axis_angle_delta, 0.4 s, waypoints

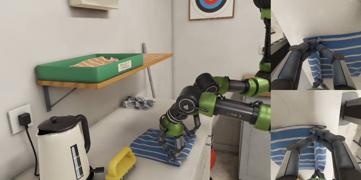R 372 3 30, 0 0 -100, -100 1 0, 0, tips 0 -4 141, 12 7 144, -12 6 144. L 385 212 33, -1 0 -100, 97 -26 -1, 0, tips 0 7 144, 12 -4 146, -12 -2 146. Base. Camera 164 905 482, 44 -86 -26, -89 -44 -5

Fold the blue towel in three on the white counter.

right position: 0.7 -0.1 -0.1; rotation: -0.48 0.88 -0.03 0.1; thumb: 0.0 1.6 -1.0; index: 0.0 -1.7 -0.8; middle: 0.0 -1.5 -0.8
left position: 0.5 0.0 -0.1; rotation: 0.43 -0.90 0.02 0.1; thumb: 0.0 -2.6 -1.7; index: 0.0 2.1 -1.2; middle: 0.0 2.1 -1.3
base: 0.0 0.0 0.0
